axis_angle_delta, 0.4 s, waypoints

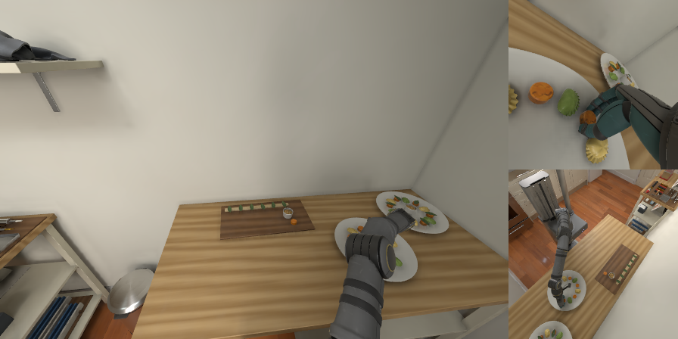R 512 -464 22, 0 0 -100, 70 -71 0, 24, tips 13 20 105, 18 57 105, 3 57 106. Base. Camera 29 149 689, 85 -8 -52, -9 -100 0

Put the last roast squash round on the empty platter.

position: 0.9 2.9 4.0; rotation: 0.02 -0.02 -1.00 1.8; gripper: 3.9; thumb: 0.0 -0.9 0.0; index: 0.0 1.0 0.0; middle: 0.0 1.1 0.0
base: 0.0 0.0 0.0
